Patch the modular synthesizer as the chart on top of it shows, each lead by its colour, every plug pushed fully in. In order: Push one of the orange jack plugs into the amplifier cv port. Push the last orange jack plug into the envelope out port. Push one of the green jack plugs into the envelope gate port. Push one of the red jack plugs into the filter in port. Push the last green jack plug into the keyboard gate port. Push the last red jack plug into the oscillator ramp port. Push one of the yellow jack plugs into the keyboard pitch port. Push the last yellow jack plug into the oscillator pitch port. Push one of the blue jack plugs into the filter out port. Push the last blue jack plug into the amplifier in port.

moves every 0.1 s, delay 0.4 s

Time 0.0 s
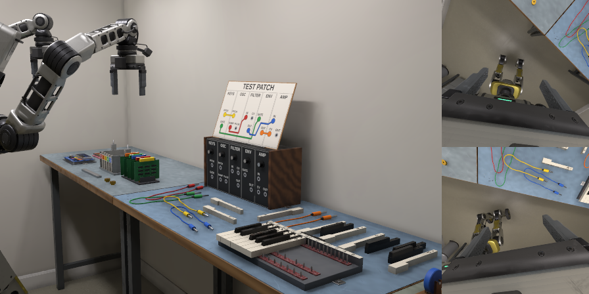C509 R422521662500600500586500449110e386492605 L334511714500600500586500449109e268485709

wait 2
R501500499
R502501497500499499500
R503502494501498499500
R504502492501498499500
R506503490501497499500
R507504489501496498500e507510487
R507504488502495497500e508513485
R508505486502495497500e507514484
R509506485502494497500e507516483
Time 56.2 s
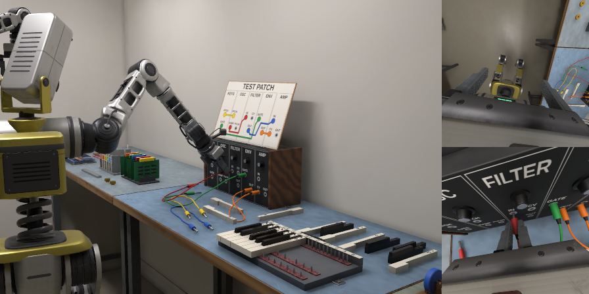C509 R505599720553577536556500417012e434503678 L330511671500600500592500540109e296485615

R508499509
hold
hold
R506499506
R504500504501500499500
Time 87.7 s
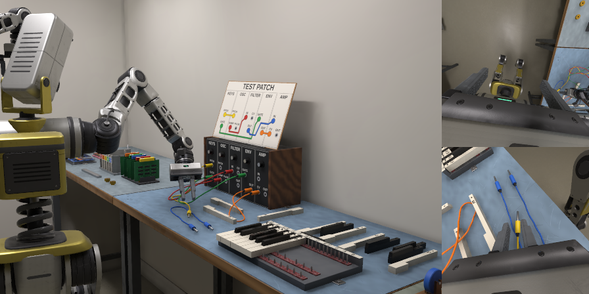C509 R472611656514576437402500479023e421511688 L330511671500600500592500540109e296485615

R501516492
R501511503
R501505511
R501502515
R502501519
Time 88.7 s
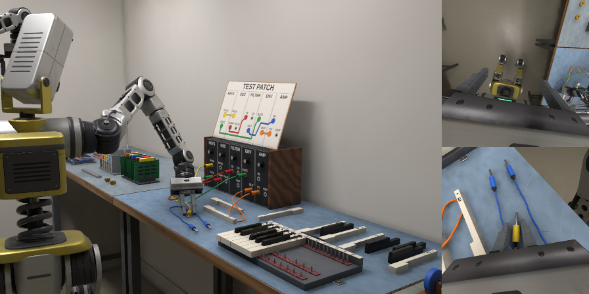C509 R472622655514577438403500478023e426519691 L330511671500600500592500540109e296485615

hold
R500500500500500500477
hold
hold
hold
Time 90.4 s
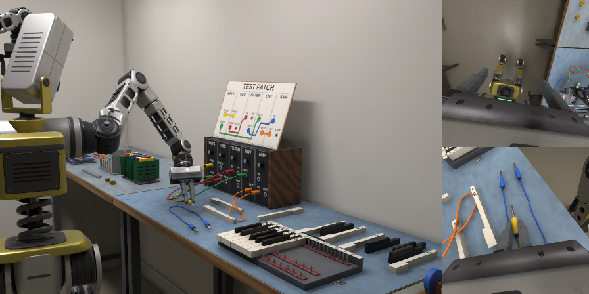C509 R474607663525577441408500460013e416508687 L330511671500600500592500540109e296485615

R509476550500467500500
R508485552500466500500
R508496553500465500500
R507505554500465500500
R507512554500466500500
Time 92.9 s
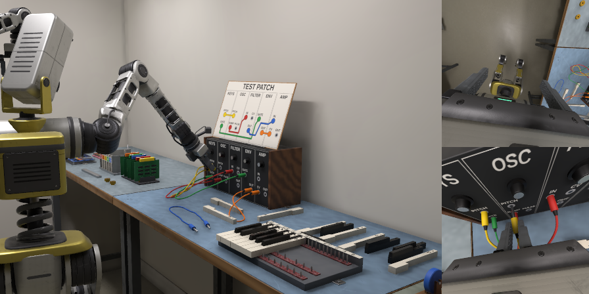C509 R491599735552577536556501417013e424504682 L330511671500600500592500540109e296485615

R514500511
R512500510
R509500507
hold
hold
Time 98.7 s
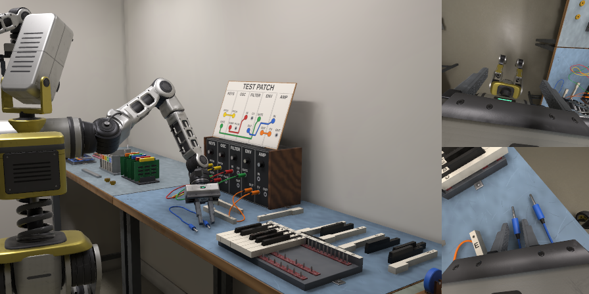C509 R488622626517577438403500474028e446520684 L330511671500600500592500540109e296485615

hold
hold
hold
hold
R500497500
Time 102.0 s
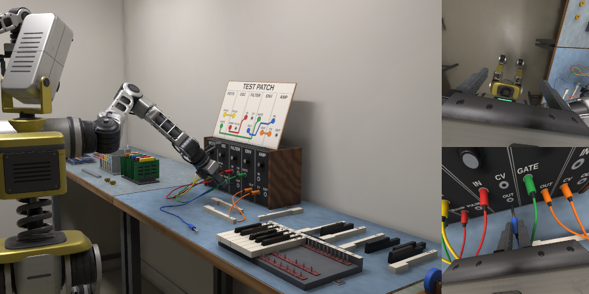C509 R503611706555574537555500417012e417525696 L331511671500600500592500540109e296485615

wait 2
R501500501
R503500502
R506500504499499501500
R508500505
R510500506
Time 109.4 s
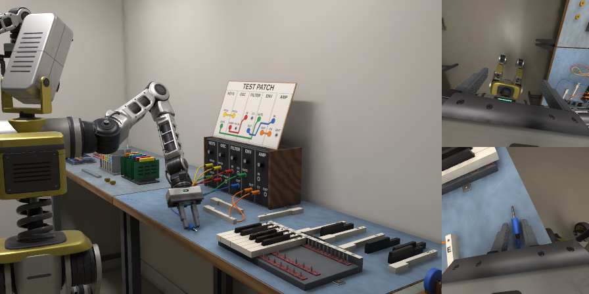C509 R477622618526577441409499459027e440523688 L330511671500600500592500540109e296485615

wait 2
R500496500
R501492502
R505486506500496500500
R510480511500492500500
R517475520500486499500
R524473528499480499500
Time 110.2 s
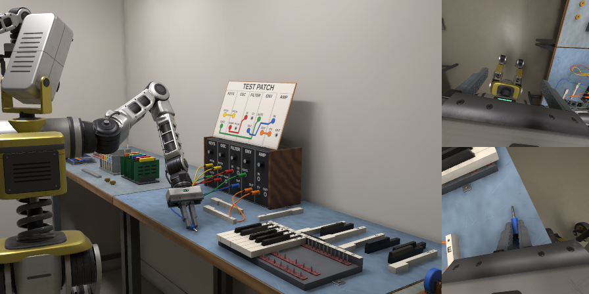C509 R477621618526577441409500459013e439521688 L330511671500600500592500540109e296485615

R530475537499473500500
R534478543500469500500
R535482546500467500500
R535485546500466500500
R534487547500465500500
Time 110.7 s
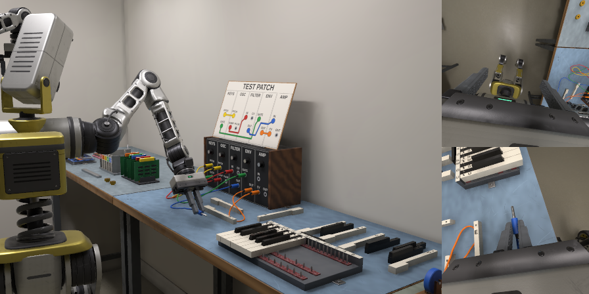C509 R487608631543576452426499433013e428510685 L330511671500600500592500540109e296485615

R533488547501465500500
R531489545501465500500e503513508
R530491543500466500500e512512504
R528495539500466500500e518513503
R524499534500467500500e525513500
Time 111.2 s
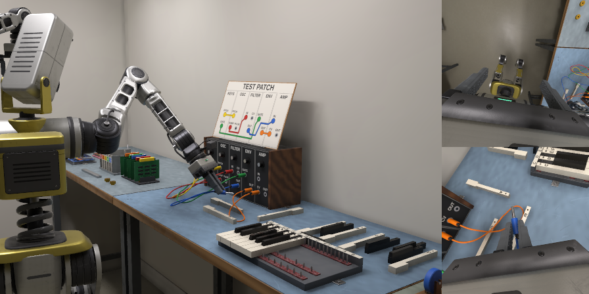C509 R504600654562577483474499403013e421512689 L330511671500600500592500540109e296485615

R519501526501471500500
R515503519501476500500
R509504512500483500500
R505504507500489500500
hold
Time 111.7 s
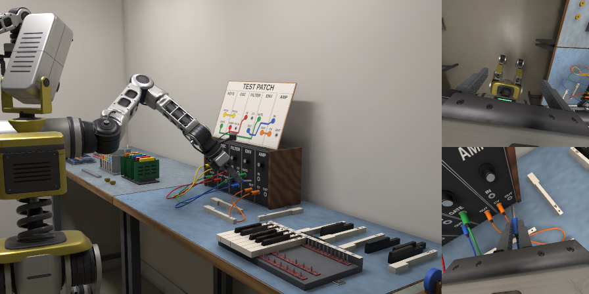C509 R518598675560577522536499407013e431518690 L330511671500600500592500540109e296484615

hold
R500500500500500500500
R500500500
hold
R502500501
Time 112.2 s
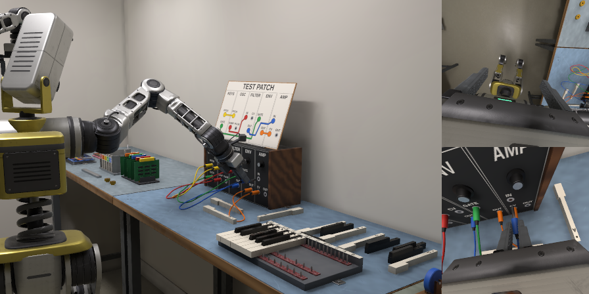C509 R522599680553577536556500417013e437520689 L330511671500600500592500540109e296485615

R504500502501499500500
R506500504
R508500506
R509500507
R510500507
R512500508501499499500
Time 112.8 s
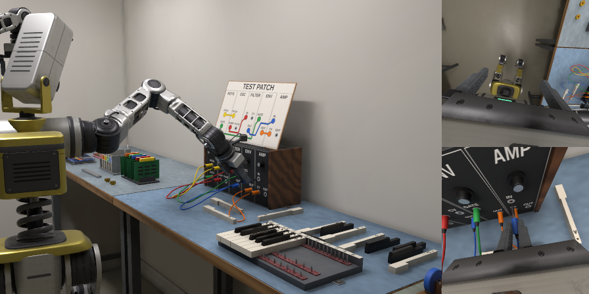C509 R523599681552577537557500418013e438521688 L330511671500600500592500540109e296485615

R513499510
R514499512501500498500
R515498513502500498500
R516498515
R514498514503499497500
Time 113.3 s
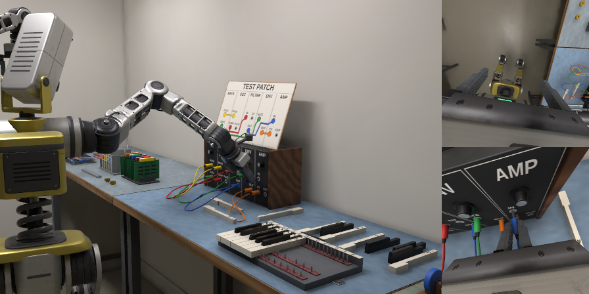C509 R528599685552576538558501418013e441522687 L330511671500600500592500540109e296485615

Re503499497
hold
hold
hold
R507498508502499497500
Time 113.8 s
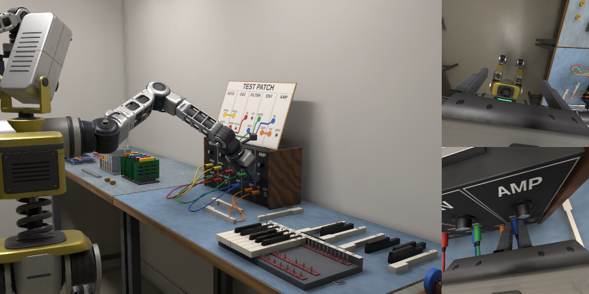C509 R531599686552577537557501418013e443523687 L330511671500600500592500540109e296485615

R505499505501499498500
R503499502501500499500
R501500500500500500500
R500500500
hold
hold
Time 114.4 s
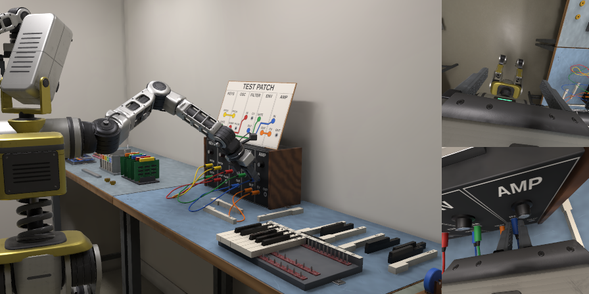C509 R531599686552577537557501418013e443522687 L330511671500600500592500540109e296485615

R500500500500500500515
hold
hold
hold
R499498499
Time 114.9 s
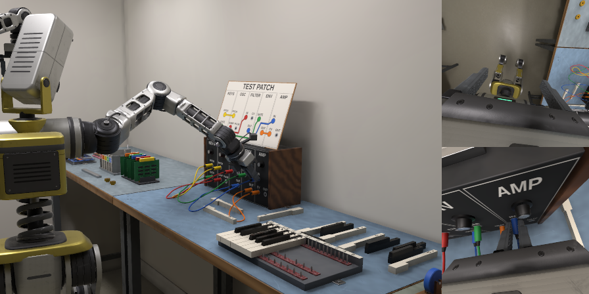C509 R531599686552577537557501418028e443522687 L330511671500600500592500540109e296485615

R497496498
R492492496
R486486494500499500500
R477480494500498499500
R468476494500498499500
R461473495500497499500
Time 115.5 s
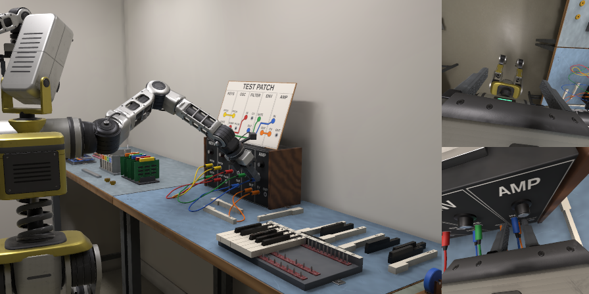C509 R529597685552577537557501418028e441521687 L331511671500600500592500540109e296485615

R457471497500496499500e459478500
R458474499500496500540e459479497
R463478501501497500540
R472483502501498500540
R482489502500498500540
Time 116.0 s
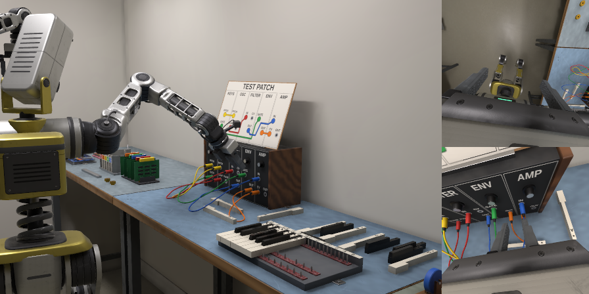C509 R509582682552576540562500421028e424512688 L330511671500600500592500540109e296485615

R491494501500499500540
R496498500500499500510
hold
R500501500500500500500
hold
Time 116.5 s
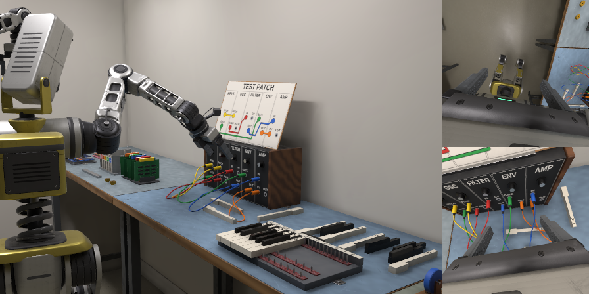C509 R499576683551575543564500423109e410507687 L330511671500600500592500540109e296485615

hold
hold
hold
hold
hold
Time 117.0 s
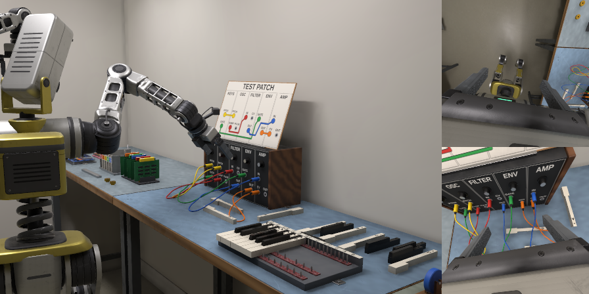C509 R498576682550575543564500423110e410507687 L330511671500600500592500540109e296485615

hold
hold
hold
hold
hold
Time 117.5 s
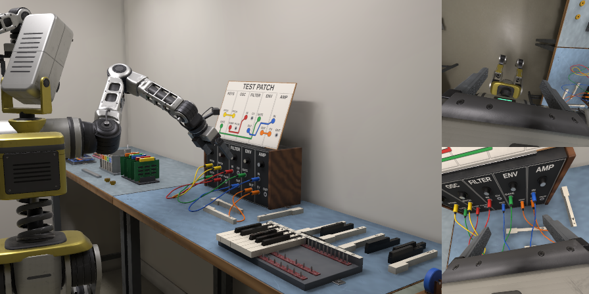C509 R498576682550575543564500423110e410507687 L330511671500600500592500540109e296485615

done
